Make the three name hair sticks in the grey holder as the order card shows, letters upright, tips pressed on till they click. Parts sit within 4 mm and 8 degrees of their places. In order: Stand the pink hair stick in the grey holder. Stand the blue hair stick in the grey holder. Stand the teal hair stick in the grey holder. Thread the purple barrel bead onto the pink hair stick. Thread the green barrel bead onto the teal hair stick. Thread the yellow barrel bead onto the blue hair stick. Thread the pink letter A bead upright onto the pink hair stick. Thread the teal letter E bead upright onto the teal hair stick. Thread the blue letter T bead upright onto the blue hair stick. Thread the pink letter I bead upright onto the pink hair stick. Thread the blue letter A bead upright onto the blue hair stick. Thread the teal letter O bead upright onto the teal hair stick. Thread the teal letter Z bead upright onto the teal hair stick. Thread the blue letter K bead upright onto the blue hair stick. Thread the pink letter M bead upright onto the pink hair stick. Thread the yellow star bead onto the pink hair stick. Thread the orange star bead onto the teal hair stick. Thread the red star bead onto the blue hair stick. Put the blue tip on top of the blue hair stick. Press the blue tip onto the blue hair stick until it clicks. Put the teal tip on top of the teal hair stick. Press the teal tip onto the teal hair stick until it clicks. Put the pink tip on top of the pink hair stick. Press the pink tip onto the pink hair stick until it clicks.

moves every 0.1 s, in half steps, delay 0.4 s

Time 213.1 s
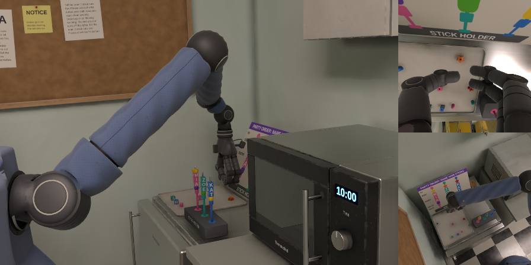C510 R521629683501600493540494408018t500479658i515519660m485520660e503501582

hold
R498498498
hold
hold
R496510499500502500500
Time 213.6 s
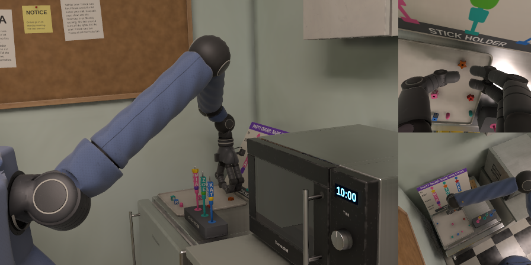C510 R521636683501600495546495411018t500479658i515519660m485520660e505505585

R496522499
R496530499
R498528498
R498524498
R498518498
R498510498
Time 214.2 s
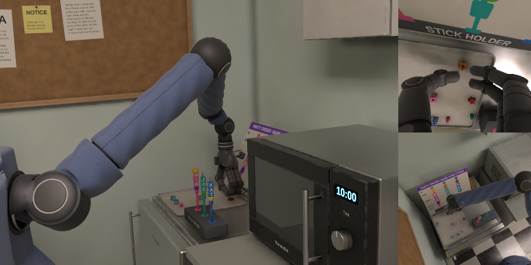C510 R521640684501600494545495411018t500479658i515519660m485520660e505506586

hold
R499498496t500499501
hold
hold
hold
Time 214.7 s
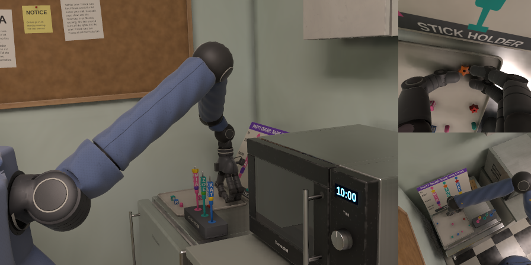C510 R521645684501600495545495411017t500480658i515519660m485520660e507509587

R498496498t500503501i500496500m500496500
Rt500504501i500495500m500495500
Rt500504500i500495500m500495500
Rt500504500i500495500m500495500
Ri500499500m500495500
Rt500498500i500501500m500495500
Rm500495500
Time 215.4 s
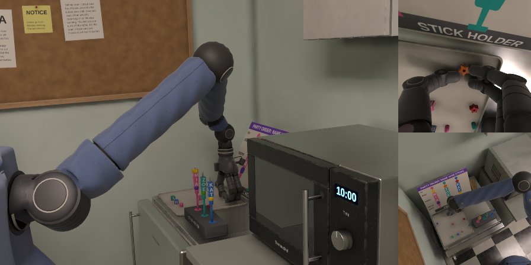C510 R521645684501600495545495411012t500482658i515516660m485517660e507509587

Rt500500499i500499500m500500499
Rt500503499i500497499m500500499
hold
hold
R500492498m500499500
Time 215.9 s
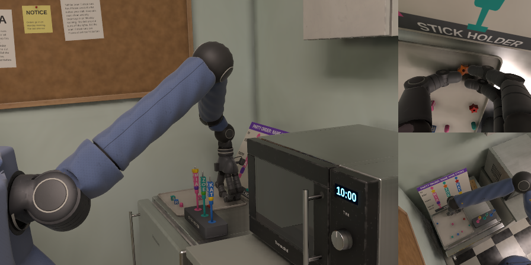C510 R521645684501600495545495411007t500483658i515515660m485510660e507509587

R500490498i500497499
R498486498
R498482498
R498478498
R497478497
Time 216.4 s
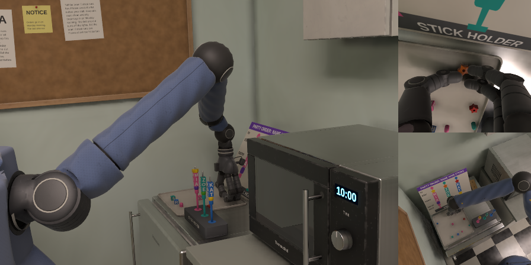C510 R521645684501600495545495411005t500484658i515515660m485510659e507509587

R497478497
R498480498
R498486498
R500492498
hold
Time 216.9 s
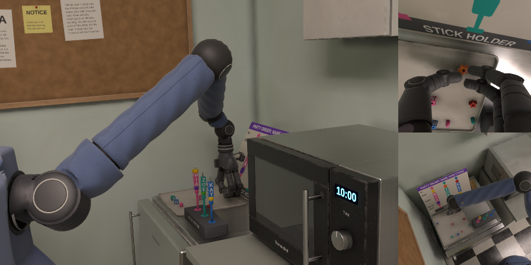C510 R521641684501600495545495411005t500484658i515514660m485509659e506507586

hold
R495472495500510498500e503502497
R493446489500520498500
R486426476502530500500
R481420461502540500500
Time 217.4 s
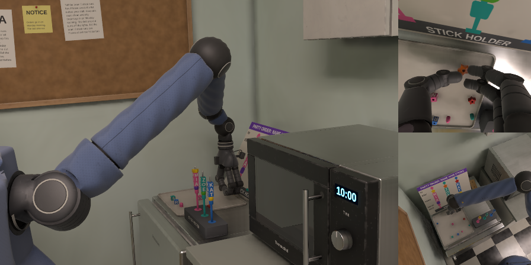C510 R521639684501600495545495411005t500484658i515514660m485509659e505506585

R475416444500552500500
R469418433500562502500
R465420426500568502500
R464424420500570500500
R461426419498572500500e499476422
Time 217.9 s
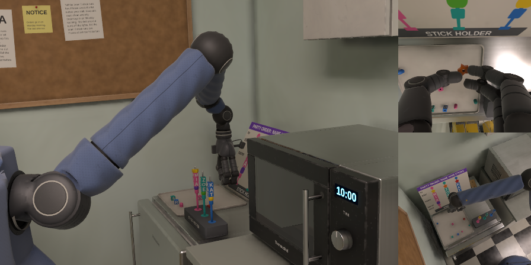C510 R519625679501600496524496403005t500484658i515514660m485509659e506502576

R459428417497574503500e487468423
R459430417497574503500e478462419
R460434415497570503500e484472418
R460436415497566503500e479472417
R461442417497558503500e472470420
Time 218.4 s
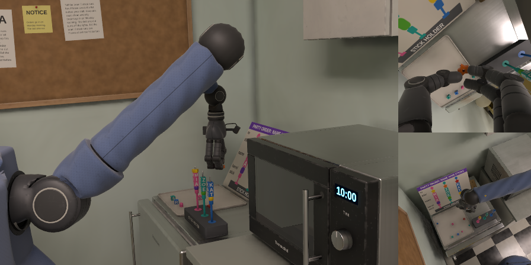C510 R510605659499600498463498407005t500484658i515514660m485509659e511497551

R463448424497548503500e478480429
R469462435497538503500
R479488453497524503500
R485508471497512503500
R491514486498506500500
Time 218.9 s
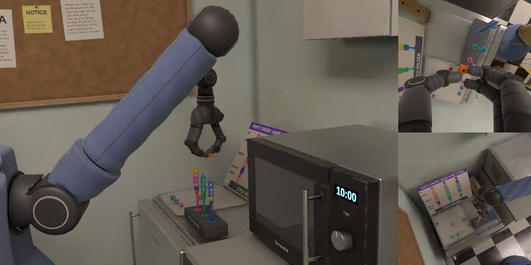C510 R500588637496600500415496447005t500484658i515514660m485509659e505489526

R495512495498502500500
R497506497
R497502497
hold
R498498498
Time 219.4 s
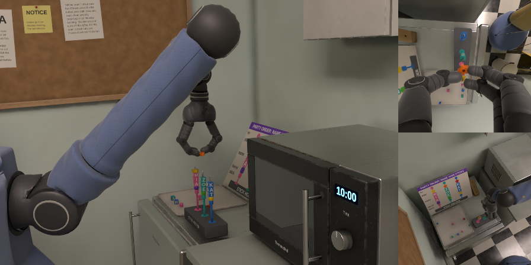C510 R495586626495600500406495466005t500484658i515514660m485509659e506490516

hold
hold
R501508496500504500500
R503518493500508500500
R503524493
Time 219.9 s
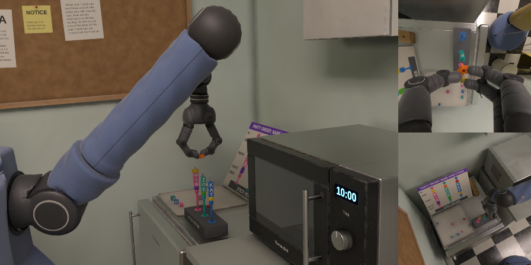C510 R495587626494600499406494466005t500484658i515514660m485509659e507491516

R499524494502502500500
R497524497
R498524498
R498522498e505504505
R498520498e495494505
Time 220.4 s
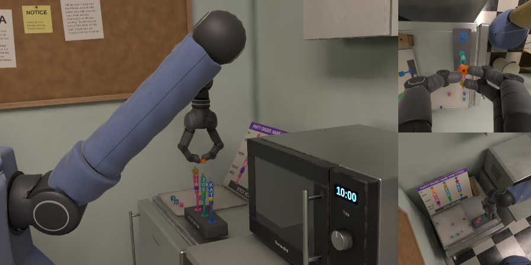C510 R496592625494600499405494469005t500484658i515514660m485509659e509493516

R495510497
hold
hold
R500496498
hold
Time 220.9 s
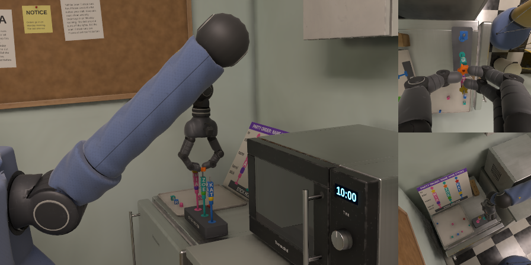C510 R496598625494600499405494469005t500484658i515514660m485509659e511495516

hold
hold
R498508498
R498518498
R498518498
R498512498i500498499
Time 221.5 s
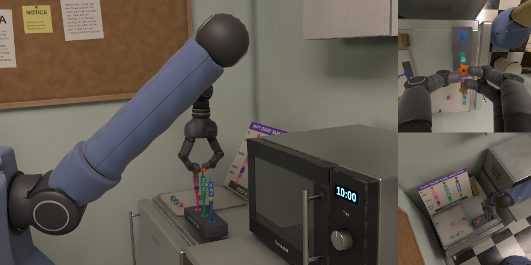C510 R496598625494600500405494469005t500484658i515514660m485509659e511495516

Rt500501500i500499500
R498500498t500499500i500501500m500501500
Rt500498500i500502500m500503500
Rt500496500i500504500m500504500
Rt500495500i500505500m500505500
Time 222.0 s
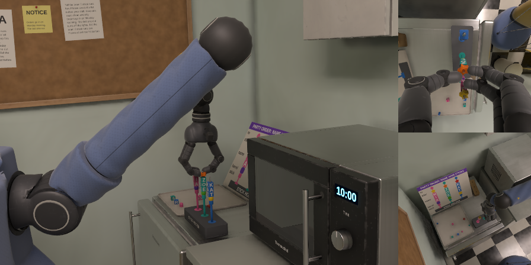C510 R496602625494600499405494469005t500484658i515514660m485509659e513497517

Rt500497500i500503500m500508501
hold
hold
hold
hold
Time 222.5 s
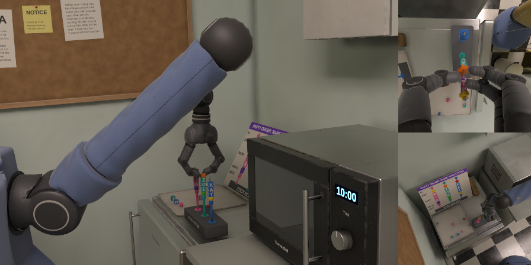C510 R496603625494600500405494469013t500480658i515518661m485513659e513497517

hold
R498472498
R499448504
R501442533500498500500
R504454565
R507478593498496500500
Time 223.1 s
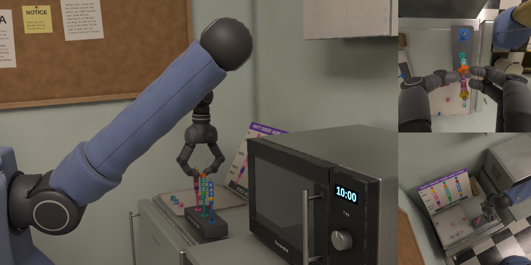C510 R496603625494600500405494469018t500479658i515519661m485519660e513497517

R510502606500492498500
R510526606502492500500
R509546596502492500500
R508568580502492500500
R504584565504492499500
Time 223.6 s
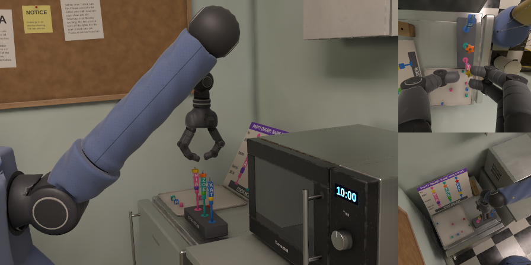C510 R497592638494600499406494468018t500479658i515519661m485519660e506489529

R502596547504494499500
R501600533504494499500
R500592518504494499500
R500580508
R498564500504498501500
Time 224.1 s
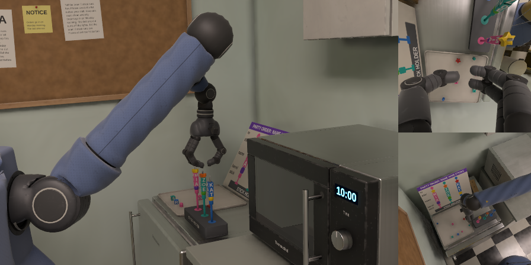C510 R500607663494600497409494460018t500479658i515519661m485519660e506493556

R497550497
R497532497502498500500
R496516499
R496504499
R498500498
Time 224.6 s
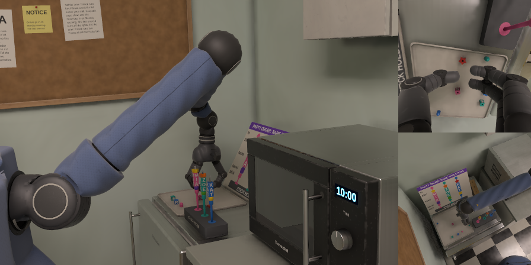C510 R500631669494600498410494456018t500479658i515519661m485519660e512503566

R500498498
R500498498
hold
hold
R499510496500502500500
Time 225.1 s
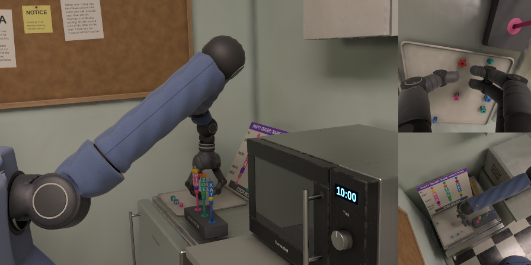C510 R500636669494600498411494455018t500479658i515519661m485519660e514506567

R501524496500504500500
R501530496
R500528498
R498524498
R498520498
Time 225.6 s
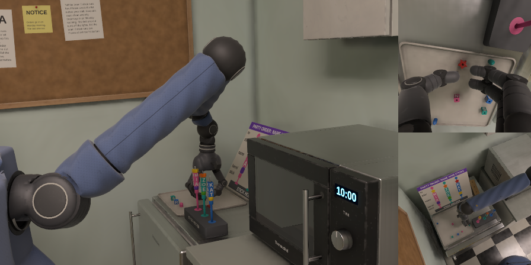C510 R500638669494600498410494456018t500479658i515519661m485519660e514507568

R498510498
hold
hold
R497496497t500500502
Rt500505502i500495500m500496500
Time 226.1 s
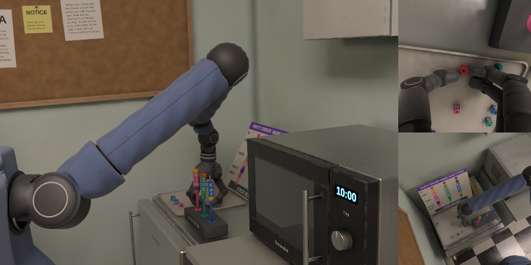C510 R501645669494600498410494457018t500479658i515519661m485519660e516511570

R498496498t500505501m500495500
Rt500505500i500494500m500495500
Rt500504500i500494500m500495500
Rt500498500i500500499m500495500
Ri500500499m500495500
Rm500495500
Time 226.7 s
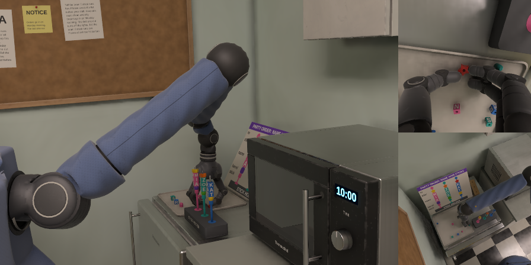C510 R501645669494600498410494457011t500483659i515516661m485516660e516511570

Rt500502499i500497499m500500499
Rt500503499i500496499m500500499
R498494498m500501499
R498490498
R498486498t500503499
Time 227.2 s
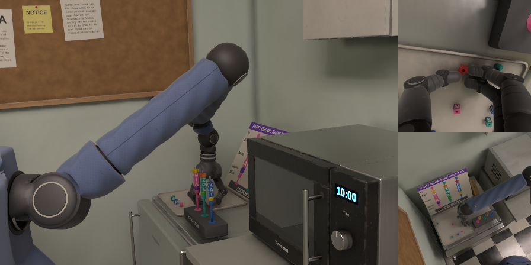C510 R501645669494600498410494457007t500483658i515515660m485509660e516511570

R498482498
R498480498
R498478498
R500478498
R500478498
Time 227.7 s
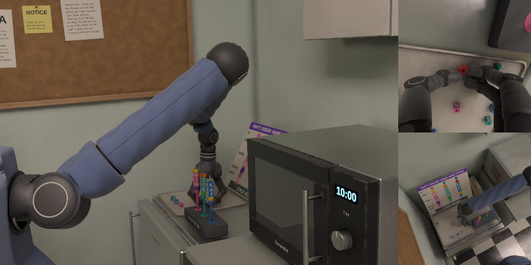C510 R501644669494600498410494457005t500484658i515514661m485509659e516510569

hold
hold
hold
R498496498
R497492497
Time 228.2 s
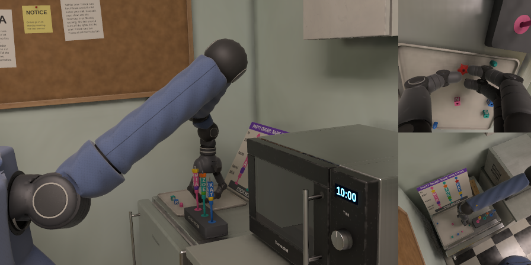C510 R501639669494600498410494457005t500484658i515514661m485509659e515508568

R497470497
R499444494500502500500
R497420488
R498406482500504500500e476458468
R497396470500506498500e476456456
R499394457500506498500e478460446
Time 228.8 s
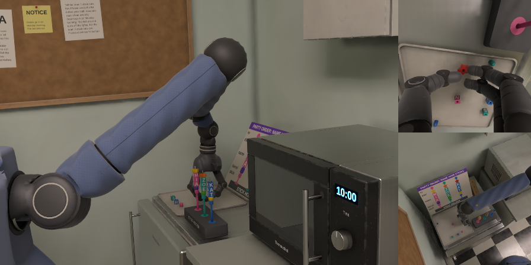C510 R501637669494600498410494457005t500484658i515514661m485509659e514507567

R497398443498506500500
R499404431498506500500
R499414420498508500500
R497422413498508500500
R499432406496506501500
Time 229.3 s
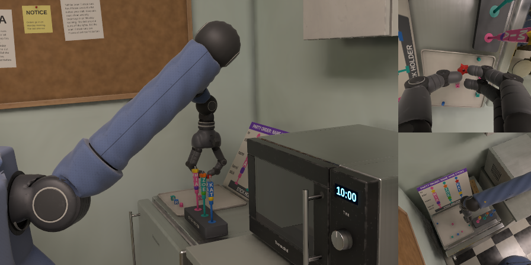C510 R501612662495600500408495461005t500484658i515514661m485509659e509496554

R498440400496506499500
R497450396496506499500
R497460396498506500500
R499474404498504500500
R498490416496504501500
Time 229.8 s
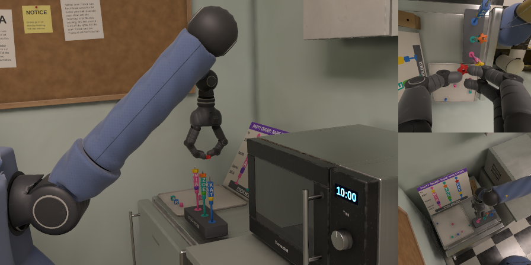C510 R501592643494600501406495466005t500484658i515514661m485509659e506489529

R497510443
R497524470
R499524486
R499514494
R495506497
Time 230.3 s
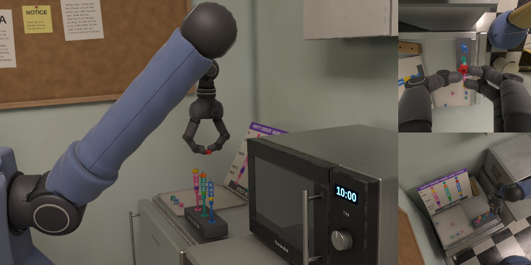C510 R501582617494600501404495471005t500484658i515514661m485509659e503490503

R495502497
hold
hold
hold
R499508496e503504497
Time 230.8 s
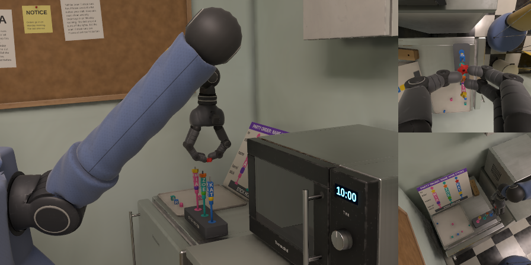C510 R501587611494600499404494472005t500484659i515514661m485509659e505493500

R501518494e509510496
R501524494
R501524496
R499524496
R498524498
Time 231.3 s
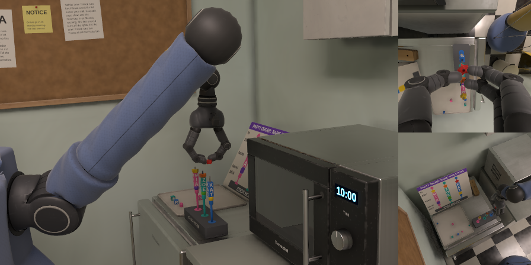C510 R501589611494600499404494472005t500484659i515514661m485509659e505493500

R498524498
R498520498
R497510497
hold
hold
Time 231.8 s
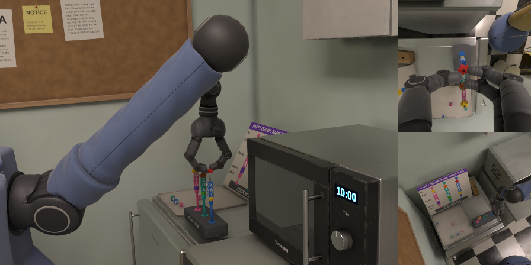C510 R502596610494600499404494472005t500484659i515514661m485509659e509497501

hold
R498508500
R498518500
R498518498
R497512497t500502499
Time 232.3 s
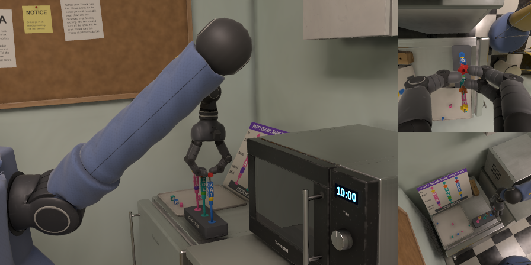C510 R502598610494600499404494472005t500484659i515514661m485509659e511499501

R497504497t500501500i500499500
R498500498t500499500i500501500m500501500
Rt500498500i500502500m500503500
Rt500496500i500504500m500504500
R498496498t500495500i500505500m500505500
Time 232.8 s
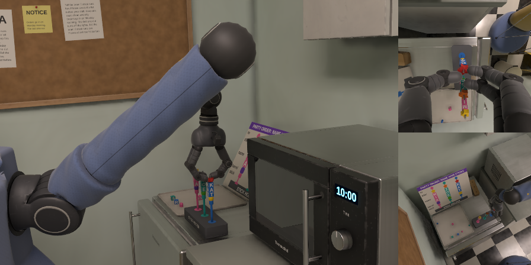C510 R502603610494600499404494472005t500484659i515514661m485509659e513501501

Rt500497500m500507501
Ri500502499
hold
Rm500502500
hold
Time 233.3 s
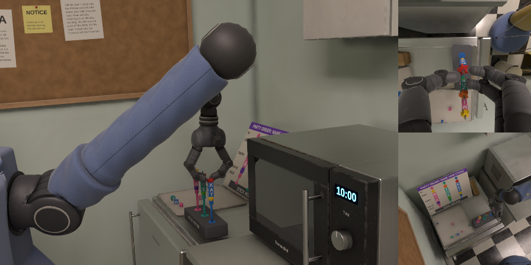C510 R502603610494600499404494472015t500479659i515519661m485514659e513501502

hold
hold
R498472498
R497450505502496500500
R496448536502480498500
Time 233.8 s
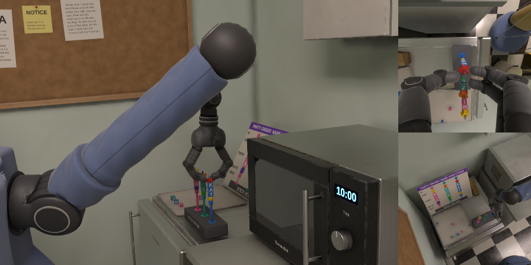C510 R502603610494600499404494472018t500479659i515520660m485519660e513501502

R495462571502464498500
R496478599502448498500
R497490607504440499500e480464605
R495498608504432499500e477468606
R495502606505426497500e491488607
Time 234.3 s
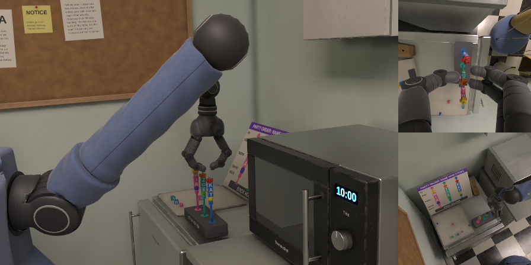C510 R501594616495600499407495463018t500479659i515520660m485519660e509496504

R497508603505424497500e504508602
R498512599505424497500e510518598
R497516597503424497500e507522595
R496518593503424497500e503522594
R496522591503424497500e500524590
